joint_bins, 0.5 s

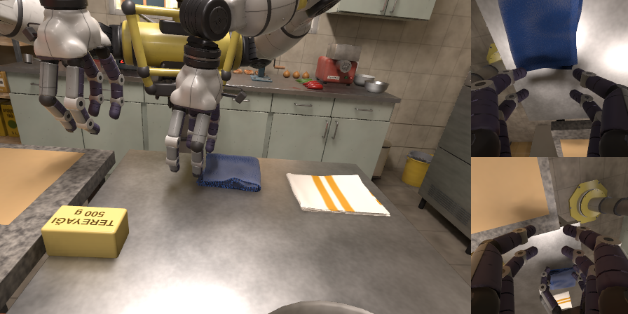R joints 111 41 -94 96 -66 98 81, 659 -281 154, -12 7 -99, -90 41 14, 63, tips 29 -44 235, 29 44 235, -29 44 235, -29 -44 234. L joints 119 5 -118 79 -50 75 37, 694 -36 60, -8 -4 -100, 92 -40 -6, 108, tips 29 67 234, 29 -67 235, -29 -67 234, -29 67 234. Torso joints 536. Camera 1391 -133 388, -87 27 -42, 26 96 9

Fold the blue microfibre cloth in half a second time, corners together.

128 128 128 128 128 128 128 79 128 128 128 128 128 128 128 128 128 128 128 128 129 131 129 135 126 127 125 91 128 122 127 128 136 127 128 136 127 128 121 127 128
